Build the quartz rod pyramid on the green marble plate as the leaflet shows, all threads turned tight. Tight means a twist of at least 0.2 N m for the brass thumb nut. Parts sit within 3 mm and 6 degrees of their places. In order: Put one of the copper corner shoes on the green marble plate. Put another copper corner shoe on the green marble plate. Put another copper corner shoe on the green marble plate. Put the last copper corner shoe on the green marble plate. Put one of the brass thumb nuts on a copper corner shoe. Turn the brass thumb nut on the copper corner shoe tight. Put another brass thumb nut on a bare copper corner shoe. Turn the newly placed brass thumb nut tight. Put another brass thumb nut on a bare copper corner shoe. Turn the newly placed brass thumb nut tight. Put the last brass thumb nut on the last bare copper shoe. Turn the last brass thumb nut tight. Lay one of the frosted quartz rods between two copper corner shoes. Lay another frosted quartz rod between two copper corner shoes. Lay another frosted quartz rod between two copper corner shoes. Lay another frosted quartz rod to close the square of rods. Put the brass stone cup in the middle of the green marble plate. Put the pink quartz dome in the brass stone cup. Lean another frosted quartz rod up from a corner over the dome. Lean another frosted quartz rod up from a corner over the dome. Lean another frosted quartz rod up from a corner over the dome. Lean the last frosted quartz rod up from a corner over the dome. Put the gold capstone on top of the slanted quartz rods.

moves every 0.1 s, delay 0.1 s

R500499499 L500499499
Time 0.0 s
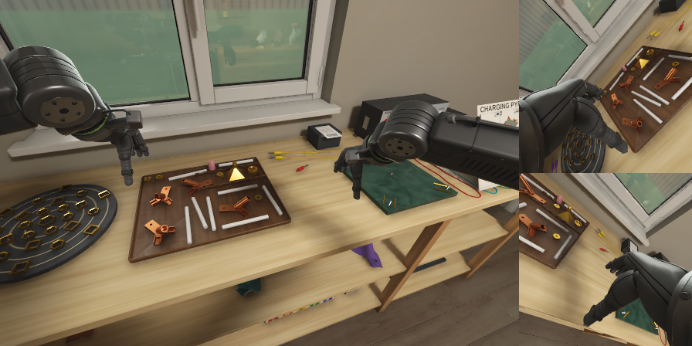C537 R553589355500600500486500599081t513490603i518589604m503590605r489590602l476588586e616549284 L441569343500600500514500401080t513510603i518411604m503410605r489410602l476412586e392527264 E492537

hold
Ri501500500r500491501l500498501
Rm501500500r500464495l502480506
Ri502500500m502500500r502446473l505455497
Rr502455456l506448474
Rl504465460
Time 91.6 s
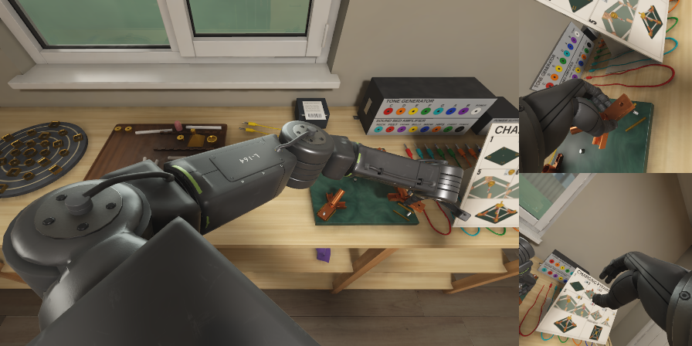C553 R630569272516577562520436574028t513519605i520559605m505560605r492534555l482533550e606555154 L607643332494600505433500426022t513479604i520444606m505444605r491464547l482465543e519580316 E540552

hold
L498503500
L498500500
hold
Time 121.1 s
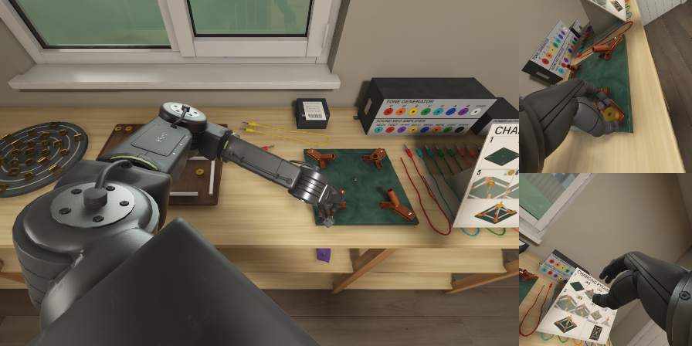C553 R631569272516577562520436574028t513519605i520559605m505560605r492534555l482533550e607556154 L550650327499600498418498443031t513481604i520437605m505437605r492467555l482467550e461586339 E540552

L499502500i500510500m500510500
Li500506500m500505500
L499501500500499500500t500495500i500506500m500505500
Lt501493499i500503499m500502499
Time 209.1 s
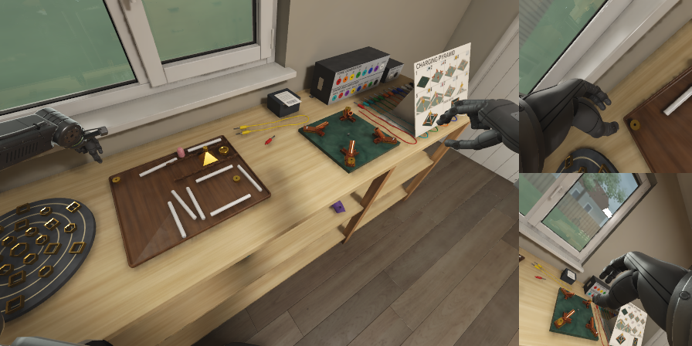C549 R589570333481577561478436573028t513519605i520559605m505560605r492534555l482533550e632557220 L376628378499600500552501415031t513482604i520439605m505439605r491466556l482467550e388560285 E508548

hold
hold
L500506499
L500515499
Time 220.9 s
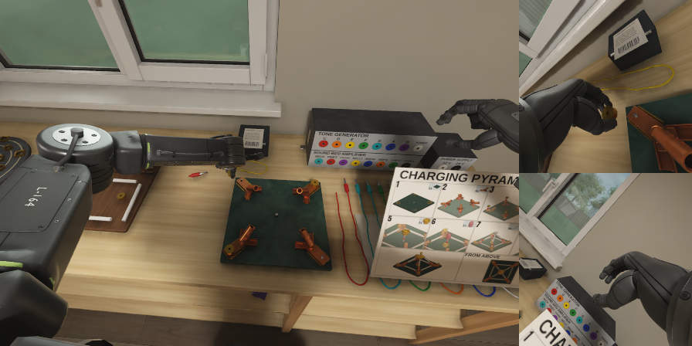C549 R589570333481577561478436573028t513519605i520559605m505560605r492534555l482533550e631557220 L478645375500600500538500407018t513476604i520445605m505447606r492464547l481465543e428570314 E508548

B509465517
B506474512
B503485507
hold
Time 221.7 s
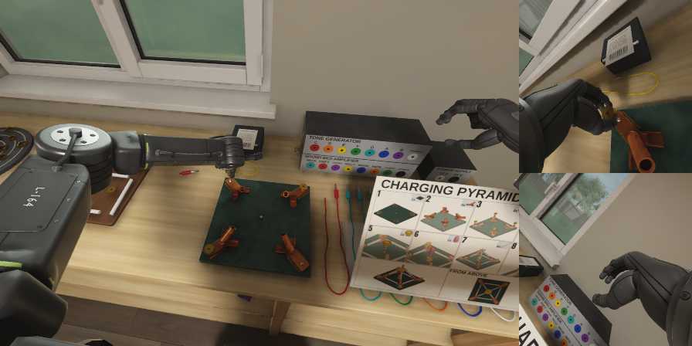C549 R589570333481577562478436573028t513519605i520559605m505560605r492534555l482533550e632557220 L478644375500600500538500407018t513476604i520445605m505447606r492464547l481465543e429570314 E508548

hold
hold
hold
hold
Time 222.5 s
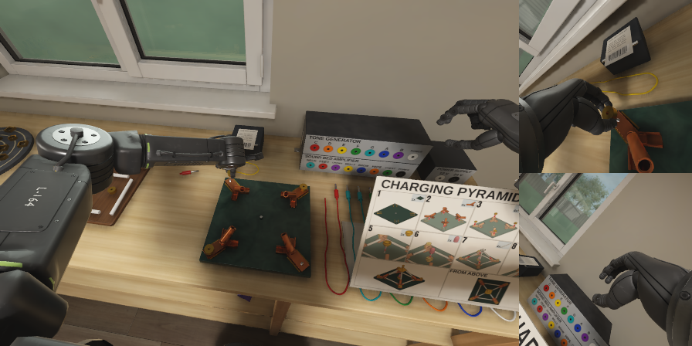C549 R589570333481577561478436573028t513519605i520559605m505560605r492534555l482533550e631557220 L478645375500600500538500407018t513476604i520445605m505447606r492464547l481465543e428570314 E508548

L493513497
L494512497
hold
hold
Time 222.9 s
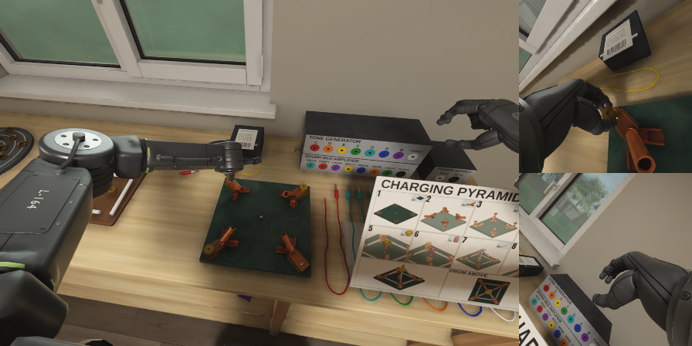C549 R589570333481577561478436573028t513519605i520559605m505560605r492534555l482533550e631557220 L477648374500600500538500407018t513476604i520445605m505447606r492464547l481465543e428572314 E508548

hold
L499500499
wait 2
L499500500
hold
L499502500501500500500
L499503500
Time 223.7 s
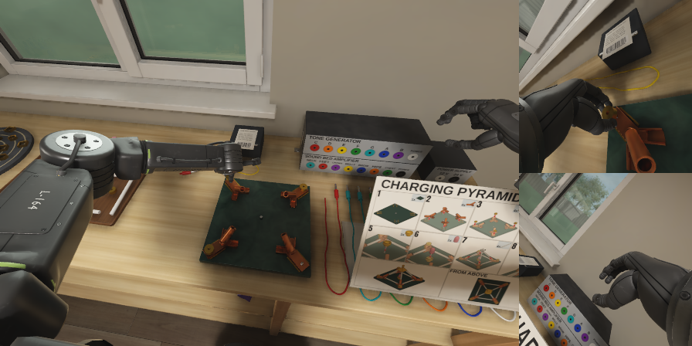C549 R589570333481577561478436573028t513519605i520559605m505560605r492534555l482533550e631557220 L476649374500600500538500407018t513476604i520445605m505447606r492464547l481465543e428572313 E508548

L499505499
L499505499
L499505499
L499504499
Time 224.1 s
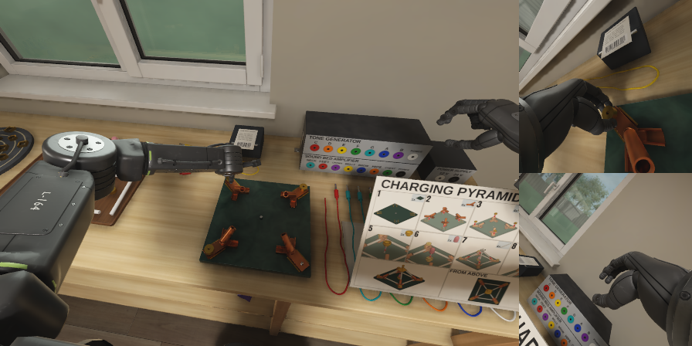C549 R589570333481577561478436573028t513519605i520559605m505560605r492534555l482533550e631557220 L476650374500600500538501407018t513476604i520445605m505447606r492464547l481465543e428573313 E508548

hold
hold
hold
hold
Lt500491497i500505498m500504498
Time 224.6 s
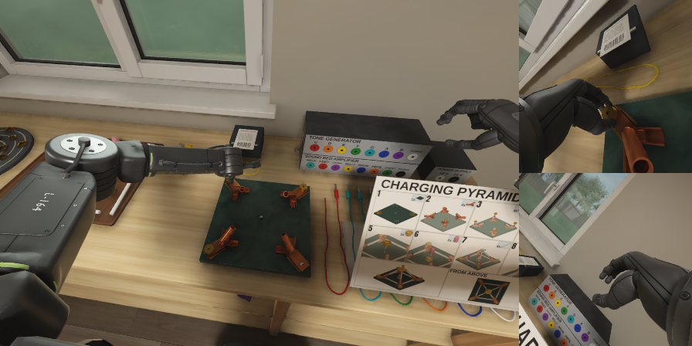C549 R589570333481577561478436573028t513519605i520559605m505560605r492534555l482533550e631557220 L476652374500600501538501407018t512476604i520445605m505447605r492464547l481465543e429574313 E508548

L499499499t500497499i500502499m500501499
Lt500501500i500499500m500499500
Lt500501500m500499500
Lt500502500i500498500m500498500
Lt500502500i500498500m500497500
Lt500505500i500494500m500492500r500500501l500500501
Lt500505500r500501504
Lr500501503l501502504
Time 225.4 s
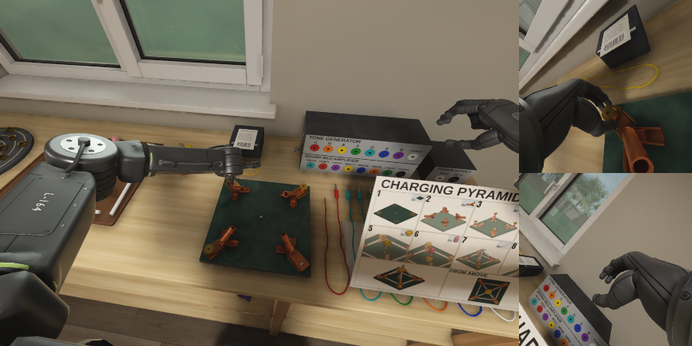C549 R589570333481577561478436573028t513519605i520559605m505560605r492534555l482533550e631557220 L476651374500600501538501407028t512481604i520440605m505440606r492464548l481465543e429574313 E508548

Li500499500r500501506l501502505
L498499500m501500500r500501504
L493499505r500501504
L486499510r500500502l500500501
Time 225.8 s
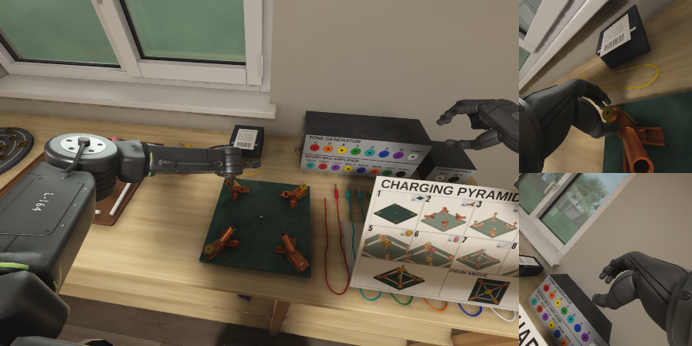C549 R589570333481577561478436573028t513519605i520559605m505560605r492534555l482533550e631557220 L476651375500600501538501407033t512484604i520437605m505437606r492466554l482467548e429574313 E508548

L484499512l500500501
L485500512r500500501l500500501
L488500513l500500501
L493500515t500493500
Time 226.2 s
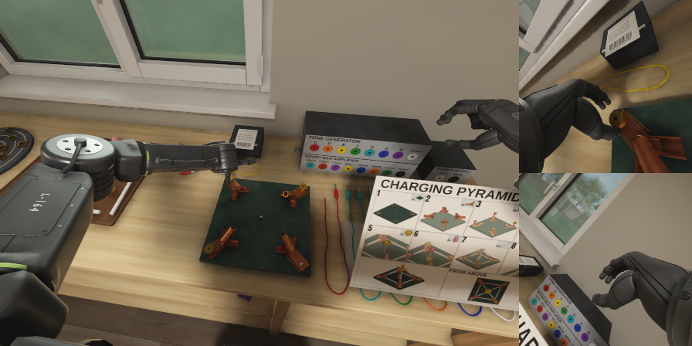C549 R589570333481576562478436573028t513519605i520559605m505560605r492534555l482533550e631557221 L472651378500600500537500407040t512490605i520437605m506437605r492466555l482467549e427574313 E508548

L500500515t502491500
L506500513t504490500
L512499509t506490500e519500506
L516499504t509492500e518500505
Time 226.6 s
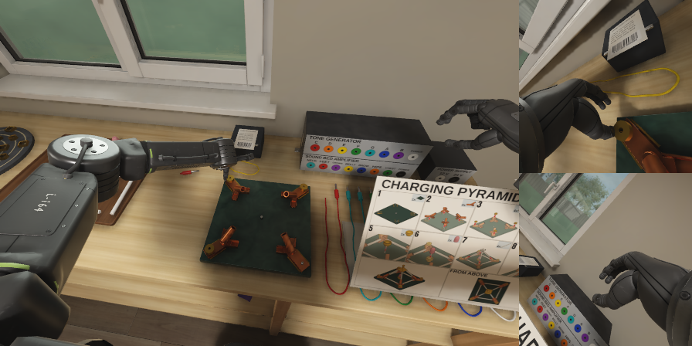C549 R589570333481577561478436573028t513519605i520559605m505560605r492534555l482533550e632557221 L472652382500600500537500407034t506484604i520437605m506437605r492466556l482467550e430575314 E508548

L516500498t510497500
L515500492t510502500
L510500487t507507501
L505500484t504509501
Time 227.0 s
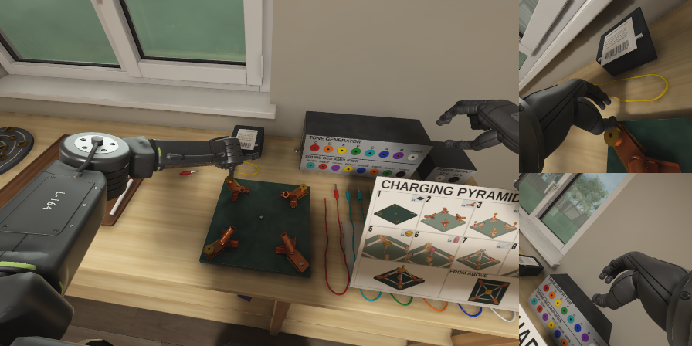C549 R589570333481577561478436573028t513519605i520559605m505560605r492534555l482533550e631557220 L476652382500600501537501407023t516473603i520437605m506437605r492466556l482467550e433574314 E508548

L498500483t500511502
L492501485t497512502
L487500489t495511501
L485501494t494509501
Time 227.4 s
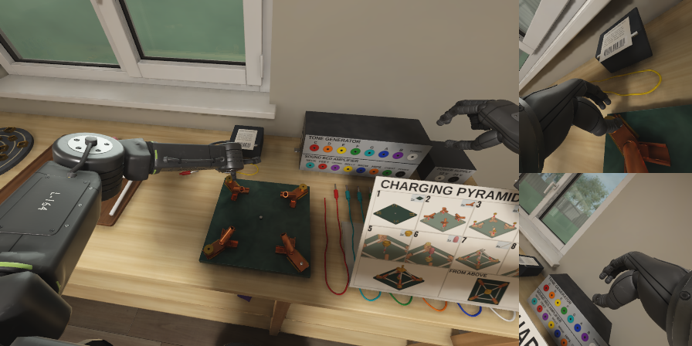C549 R589570333481576561478436573028t513519605i520559605m505560605r492534555l482533550e631557220 L476651378500600501538501407033t521483605i520437605m506437605r492466556l482467550e431574314 E508548

L484500500t493505500
L485500505t492500500
L489500510t491496500
L493500513t491492499
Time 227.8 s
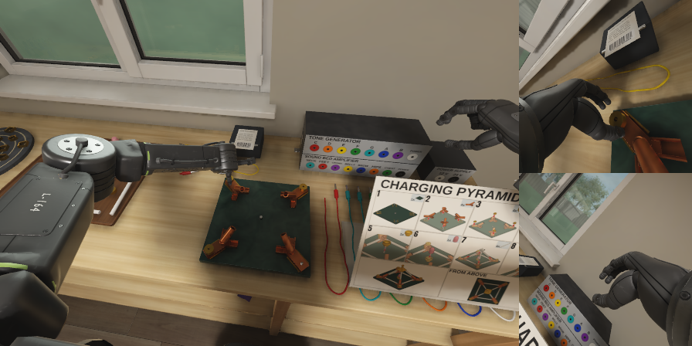C549 R589570333481576562478436573028t513519605i520559605m505560605r492534555l482533550e631557220 L472652378500600501538501407044t516495605i520437605m506437605r492466556l482467550e428574313 E508548

L499500514t494489499
L505500513t499487499
L511500509t503487500
L515499504t506489500
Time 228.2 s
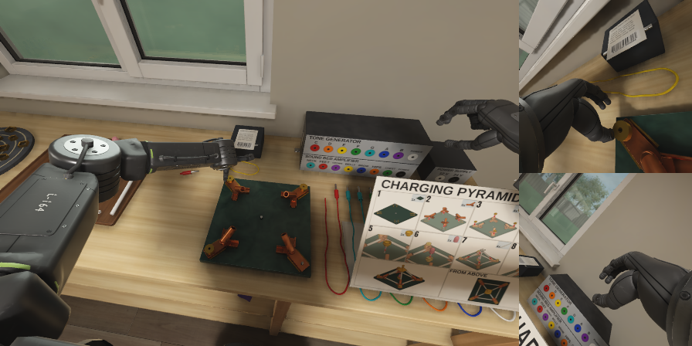C549 R589570333481577561478436573028t513519605i520559605m505560605r492534555l482533550e631557220 L472652382500600500537500407037t503488603i520437605m506437605r492466556l482467550e430575314 E508548

L516499498t509492500
L515500492t510498501e511499504
L511501487t511504502
L506501484t509509502
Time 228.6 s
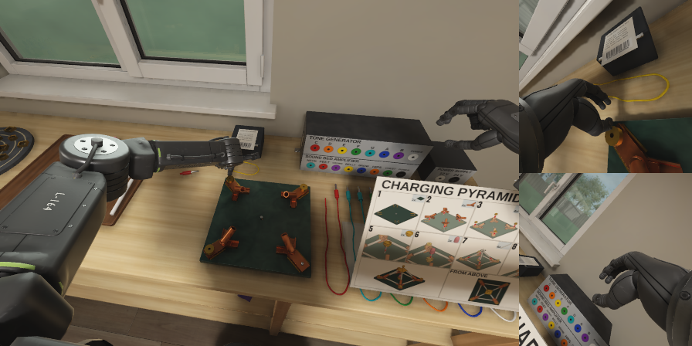C549 R589570333481577561478436573028t513519605i520559605m505560605r492534555l482533550e631557220 L476651382500600501537501407021t510471602i520437605m506437605r492466556l482467550e433575314 E508548

L499501483t506513503
L493501484t502516503
L487501488t497516502
L485501493t495514501
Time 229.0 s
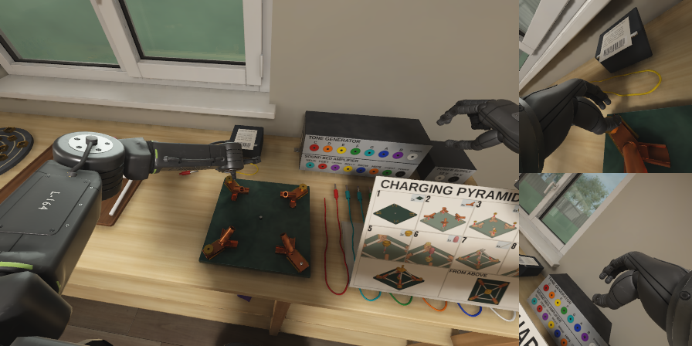C549 R589570333481576561478436573028t513519605i520559605m505560605r492534555l482533550e631557220 L476651378500600501538501407029t522480604i520437605m506437605r492466556l482467550e431574314 E508548

L483501500t491509500
L485500505t490504500
L489500510t492499500
L493500513t492494500
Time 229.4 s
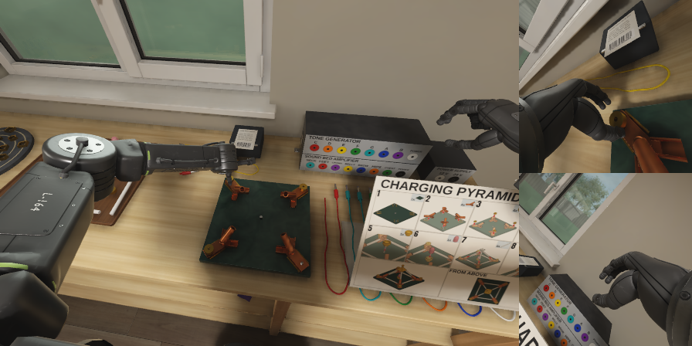C549 R589570333481576562478436573028t513519605i520559605m505560605r492534555l482533550e631557220 L472652378500600501537501407045t516496605i520437605m506437605r492466556l482467550e428574313 E508548

L500500514t494490500
L505499513t497486500
L511499509t502485500
L514499505t507485500
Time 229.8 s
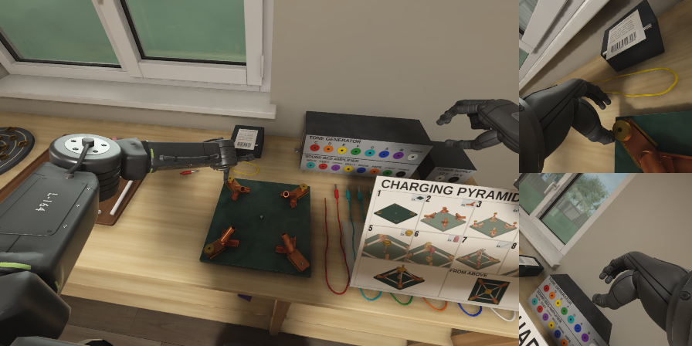C549 R589570333481576562478436573028t513519605i520559605m505560605r492534555l482533550e631557221 L472652382500600500537500407041t502492604i520437605m506437605r492466556l482467550e430574314 E508548

L516500499t511488500
L515500493t512494500
L511501487t512501501
L506501483t510507502e499498501
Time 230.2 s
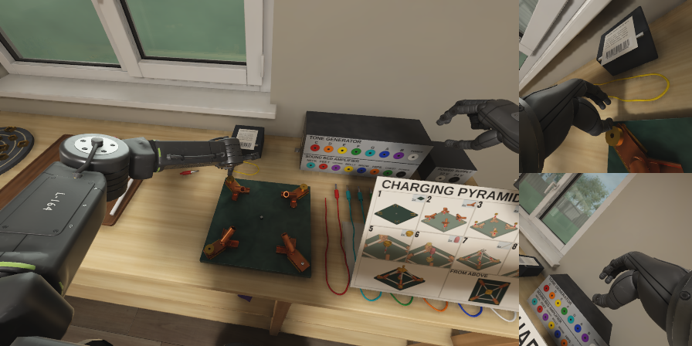C549 R589570333481577561478436573028t513519605i520559605m505560605r492534555l482533550e631557220 L476652382500600501537501407020t512471602i520437605m506437605r492466556l482467550e433575314 E508548

L500501483t507511503
L494501484t502515503
L492501488t497516503
Lt495515502
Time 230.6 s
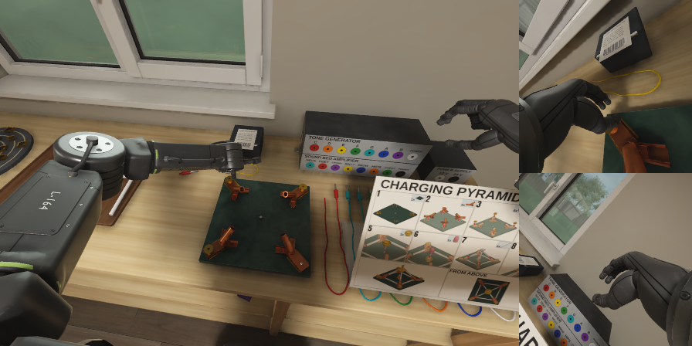C549 R589570333481576561478436573028t513519605i520559605m505560605r492534555l482533550e631557220 L476652378500600501538501407027t522477604i520437605m506437605r492466556l482467550e431574314 E508548

Lt494511501
Lt493506500
Lt493500499
Lt495495499
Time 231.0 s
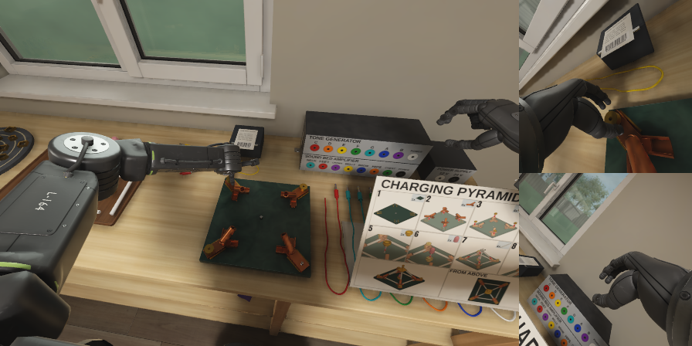C549 R589570333481576562478436573028t513519605i520559605m505560605r492534555l482533550e631557220 L475652377500600501538501407040t516491605i520437605m506437605r492466556l482467550e430574314 E508548

Lt497494500
L494500499t499494500
L489500500t500494500
L485501504t500493499
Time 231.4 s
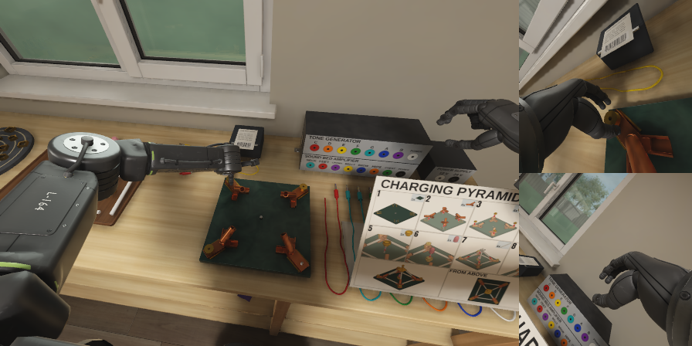C549 R589570333481576562478436573028t513519605i520559605m505560605r492534555l482533550e631557220 L475652377500600501538501407038t513489605i520437605m506437605r492466556l482467550e429574314 E508548

L486500508t499492499
L489500512t499491499
L494500514t500489499
L501500514t502489499
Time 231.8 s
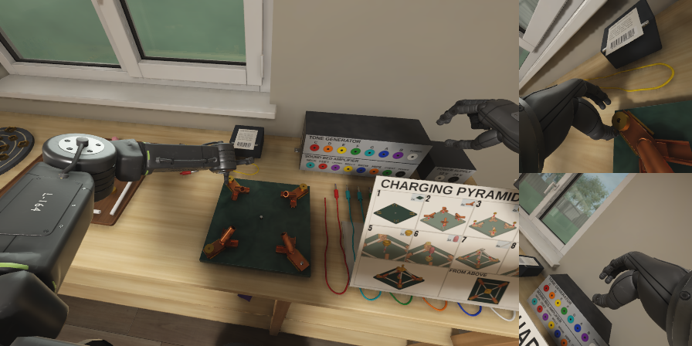C549 R589570333481576562478436573028t513519605i520559605m505560605r492534555l482533550e631557221 L471652379500600500538500407038t510488605i520437605m506437605r492466556l482467550e428574313 E508548

L507499513t504490499
L511499509t505493499
L514499504t506497500
L515500497t506501501
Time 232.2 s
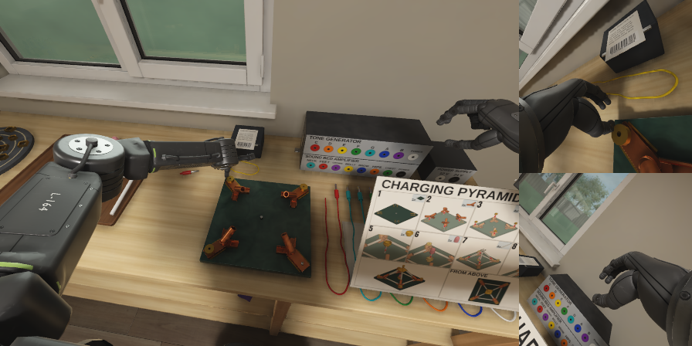C549 R589570333481577561478436573028t513519605i520559605m505560605r492534555l482533550e631557220 L473652383500600500537500407026t509476603i520437605m506437605r492466556l482467550e431575314 E508548

L514500492t506504501
L510500487t505507502
L505501484t504511502
L499501483t501514502e493497499
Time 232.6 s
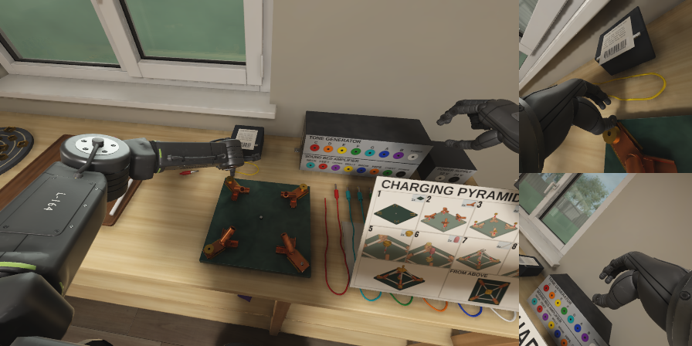C549 R589570333481577561478436573028t513519605i520559605m505560605r492534555l482533550e631557220 L476652381500600501538501407022t517472603i520437605m506437605r492466556l482467550e433575314 E508548

L494501484t497515502
L492501488t494514502
Lt493511501
Lt492506500
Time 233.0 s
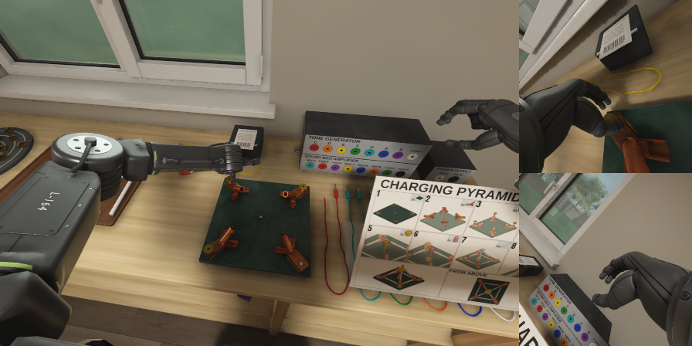C549 R589570333481576562478436573028t513519605i520559605m505560605r492534555l482533550e631557220 L476652378500600501538501407038t519488605i520437605m506437605r492466556l482467550e430574314 E508548

Lt493500499
Lt497495500
Lt500493500
L500499498t501493500
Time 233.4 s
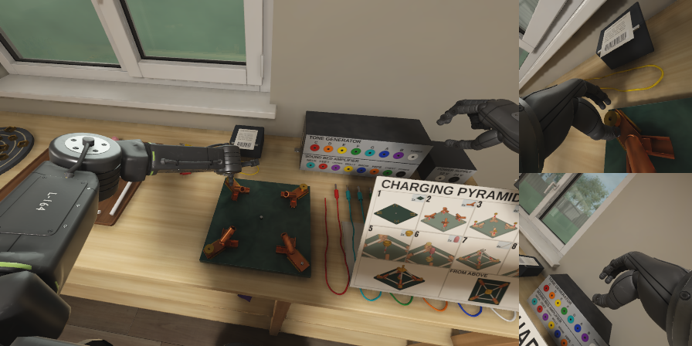C549 R589570333481577561478436573028t513519605i520559605m505560605r492534555l482533550e631557220 L475653377500600501538501407039t512490605i520437605m506437605r492466556l482467550e430574314 E508548

L501499495t501493499
L503499492499499500500t501498499i500503500m500503500
L503499492499495500500t501500500i500508500m500506500
L502499494499491500500
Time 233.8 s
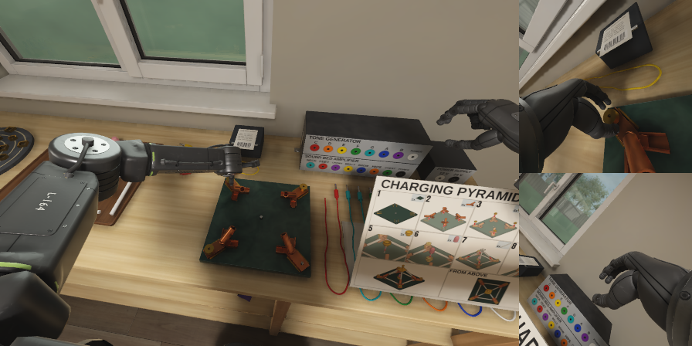C549 R589570333481577561478436573028t513519605i520559605m505560605r492534555l482533550e631557220 L476653376500600500538500408034t512485604i520439605m506439606r492466556l482467550e430574314 E508548

L501499496500491500500t500502500m500506500
Li500504500m500506500
Lt500489498i499504499m500504498r500500499
Lt502476495i498510497m499509496r500500498l500500498
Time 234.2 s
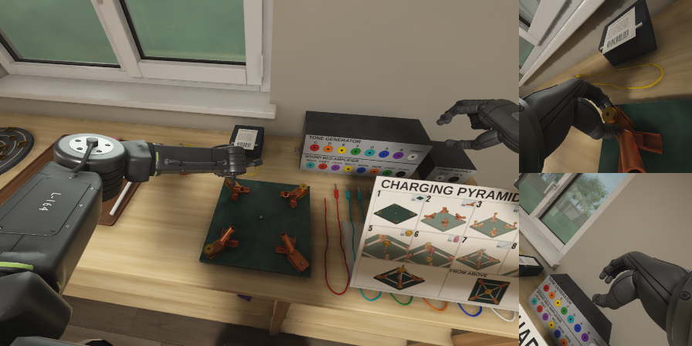C549 R589570333481577561478436573028t513519605i520559605m505560605r492534555l482533550e631557220 L476652375500600500546500411029t513487604i520445606m506445606r492466556l482467550e431575314 E508548

Lt503465489i498515494m499514493r500500497l501500498
L499499498500503500500t503470487i498516493m499515492
L499499499500516500500t503469487i497519493m499517492r500500498l501499498
L499499499500532500500i496519493m499517492r500500498l500500498e480492496
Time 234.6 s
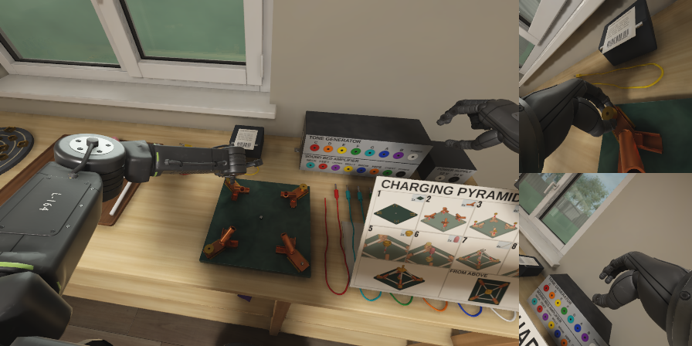C549 R589570333481577561478436573028t513519605i520559605m505560605r492534555l482533550e631557220 L476652375500600500545500410016t513477603i521447605m505447604r492466553l482467548e431575314 E508548

L499499499500544500500r500500498
L498499499500550500500t502472488m502514494r500500498l500500498
L498499498500553499500t500475490i500518493m503512495r500500498e476487494
L498500498500553499500t498477491i501515494m503510495r500500498l500499498
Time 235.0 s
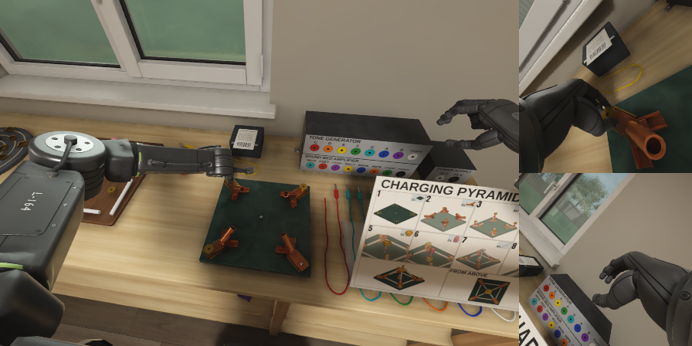C549 R589570333481576562478436573028t513519605i520559605m505560605r492534555l482533550e631557220 L477652375499600500502500400016t516477604i516447605m502449604r492466551l482467545e424572312 E508548

L498500498500551499500t497480493i501514495m502510495r500500498
L498500498500548500500t496482494i500513496m501509496r500499498e498484501
L498500499500544500500t496484495i499512496l500499499e501493501
L498499500501540500500t498486496i499513496e496513496
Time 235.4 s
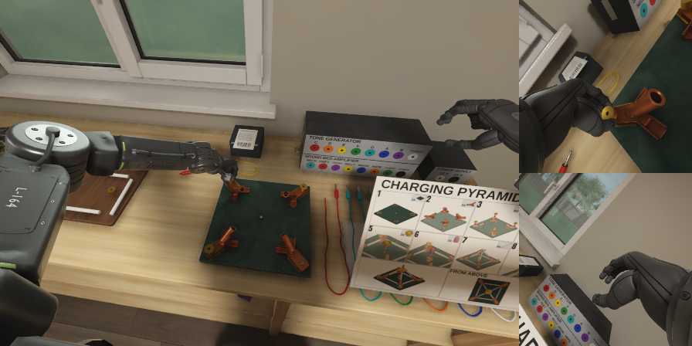C549 R589570333481577561478436573028t513519605i520559605m505560605r492534555l482533550e631557220 L477653374499600498450498413017t512476603i520446606m504447605r492466548l482466544e420567311 E508548

L498499500501537499500r499499499
L497500500501539499500t500485495i498512496
L497500499500544498500i497510496m501509496
L497499499500550498500
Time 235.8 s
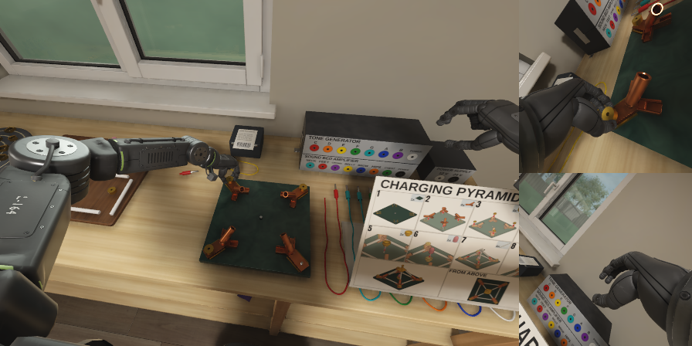C549 R589570333481576562478436573028t513519605i520559605m505560605r492534555l482533550e631557220 L477653375498600499416498445017t512478604i521448605m505448605r491465547l482465543e419575310 E508548

L497499499500553498500
L498500499500546498500t499484495i498513496r500499499
L498499498500530498500t499482494i498514495m499511495
L498499498500516498500i497515495
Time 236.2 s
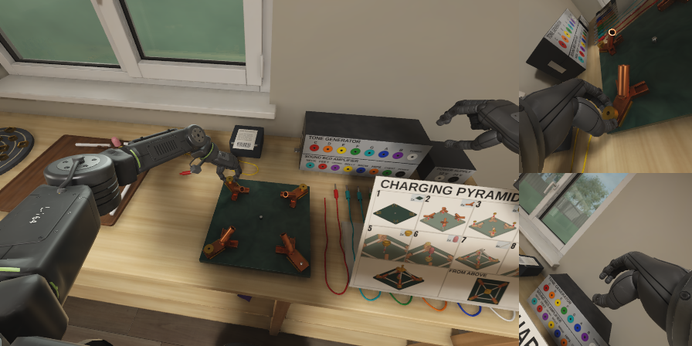C549 R589570333481577561478436573028t513519605i520559605m505560605r492534555l482533550e631557220 L476653375499600500401499487017t514477604i521447605m506447605r491464547l482465543e426582310 E508548

Li497514495
hold
hold
hold
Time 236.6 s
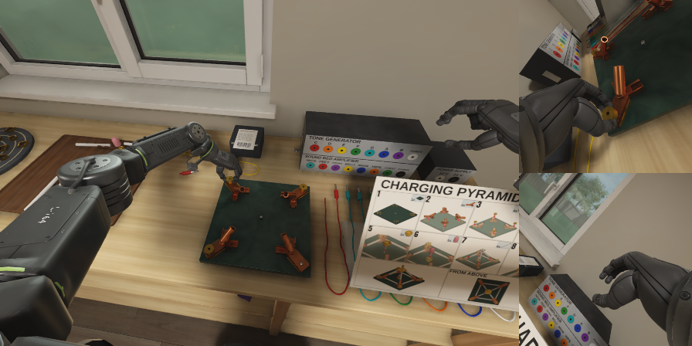C549 R589570333481577561478436573028t513519605i520559605m505560605r492534555l482533550e631557220 L477653375500600500400500497017t513477604i521447605m505447605r491464547l482465543e430583311 E508548

Lt499484495i497512496m500510496
Lt500492498i498506498m500505498
L497499499500501500500t501500500i501500500m500501500
Lt500501500i500499500m500499500
Lt500502500i500499500m500499500
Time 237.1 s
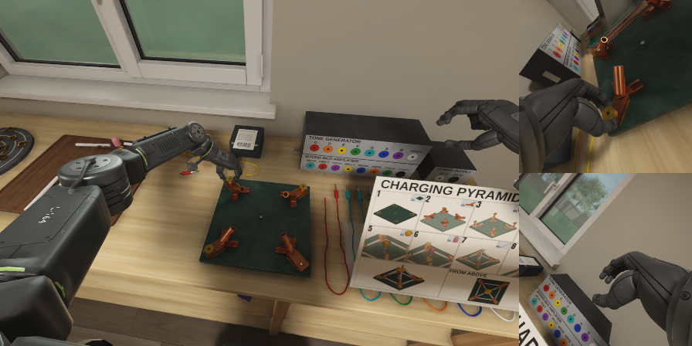C549 R589570333481577561478436573028t513519605i520559605m505560605r492534555l482533550e631557220 L477652375500600500400500497019t513478604i522446606m505446606r491464547l482465543e431583311 E508548

L498500499500490501500t499502500i499499500m500498500
L498500500500471501500t500503500i500498500
L498500499500455501500t500505500i499493499m500493499r500501503l500501502e460484491
L499499499501447499500t500503500i499493499l500502503
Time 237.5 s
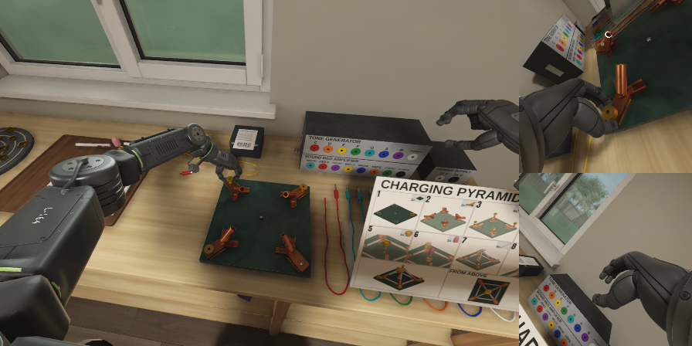C549 R589570333481577561478436573028t513519605i520559605m505560605r492534555l482533550e631557220 L476653375498600500402498482024t513480604i521443606m505444606r491464547l482465543e428583310 E508548

L500499498501446498500m500495500r500502506l501502505
L501499497501450497500i499498500r500500504l500500503
L502498496500454497500i499501500r500500502l500500503e495475504
L502498496500455497500t500500501r500500502e495494499
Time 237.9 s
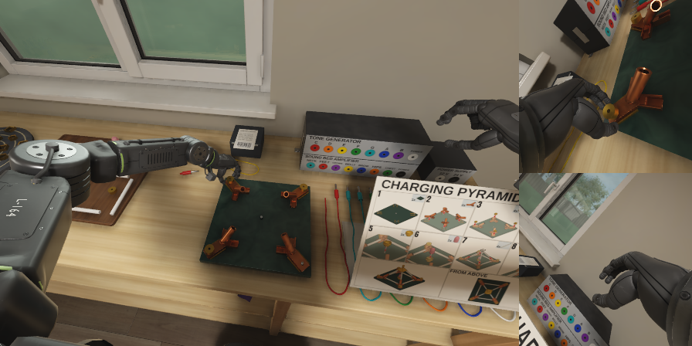C549 R589570333481577561478436573028t513519605i520559605m505560605r492534555l482533550e631557220 L476653375498600499430498428033t513483604i520437605m505438605r491465552l482466548e418571310 E508548

L501499497500451498500
L500498500502444499500l501500501
L499497502503439500500m500501500r500500502
L499498503503437500500t500496500i500503500m500501500l501501501e524519505
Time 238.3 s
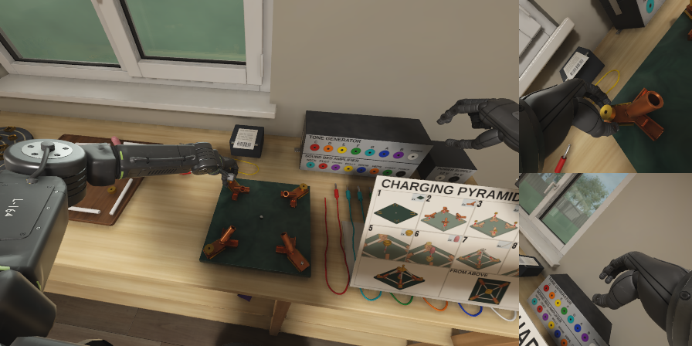C549 R589570333481577562478436573028t513519605i520559605m505560605r492534555l482533550e631557220 L477653374499600498469497405033t513483605i520438605m505436606r491466554l482467549e418573309 E508548

L499497502503436500500t500494500i500509501
L499498501502442500500i500510501
L499499499501458501500t500495500i500505500
Lt501497499m500502499
